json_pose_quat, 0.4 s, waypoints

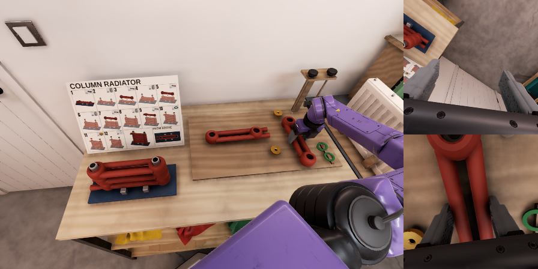R 301 -663 36, 9 -5 -99, -44 -90 0, 56. L 468 372 461, 0 0 -100, 0 100 0, 94. Base. Head -33 52. Camera 113 -42 695, 52 -34 -78, -54 -84 0
{"right": {"position": [0.301, -0.663, 0.036], "rotation": [0.012, 0.972, -0.228, 0.051], "gripper": 0.056}, "left": {"position": [0.468, 0.372, 0.461], "rotation": [0.000, 0.000, 1.000, 0.000], "gripper": 0.094}, "base": [0.000, 0.000, 0.000], "head": [-0.574, 0.902]}

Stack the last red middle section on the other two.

{"right": {"position": [0.301, -0.662, 0.071], "rotation": [0.011, 0.974, -0.222, 0.051], "gripper": 0.044}, "left": {"position": [0.469, 0.372, 0.460]}, "head": [-0.572, 0.901]}
